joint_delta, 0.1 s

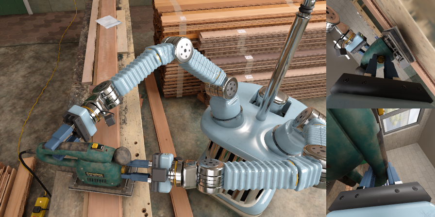R joints 10 29 3 67 94 15 -21, 796 -340 912, 99 15 -4, 5 -9 99, 35. L joints 2 61 57 65 -7 13 -14, 703 -186 845, 48 -88 -9, 64 41 -65, 23. Torso joints 247. Camera 913 102 1438, -55 -42 -72, -60 80 -1

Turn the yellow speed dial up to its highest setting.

R502500501502504502494465 L486481459499602502651494
